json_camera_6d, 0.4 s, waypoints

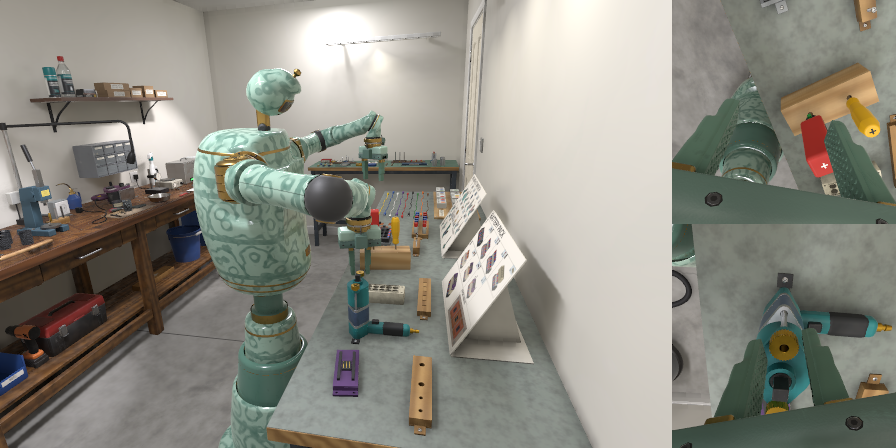R 66 126 1087, 4 96 29, 100 -6 7, 29. L 148 -186 1562, 4 96 29, 71 17 -68, 68. Base. Camera 613, -4 -95 -29
{"right": {"position": [0.066, 0.126, 1.087], "rotation": [-0.087, -0.287, 0.954, 0.995, -0.063, 0.072], "gripper": 0.029}, "left": {"position": [0.148, -0.186, 1.562], "rotation": [0.700, -0.235, 0.675, 0.713, 0.174, -0.679], "gripper": 0.068}, "base": [0.000, 0.000, 0.000]}

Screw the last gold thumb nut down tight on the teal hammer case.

{"right": {"position": [0.067, 0.126, 1.087], "rotation": [-0.821, -0.134, 0.554, 0.569, -0.262, 0.779], "gripper": 0.029}, "left": {"position": [0.148, -0.186, 1.562], "rotation": [0.699, -0.235, 0.675, 0.713, 0.174, -0.679], "gripper": 0.068}, "base": [0.000, 0.000, 0.000]}
